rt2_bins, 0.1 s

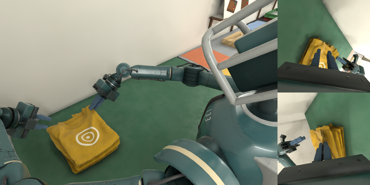R 563 183 94, 7 79 -61, -5 -61 -79, 4. L 582 370 117, 23 -62 -75, 26 -70 66, 22. Base. Camera -24 410 638, 61 -50 -62, -65 -76 -1

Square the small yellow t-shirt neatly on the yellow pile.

0 128 128 128 128 128 128 252 125 131 125 124 127 129 205 128 128 128
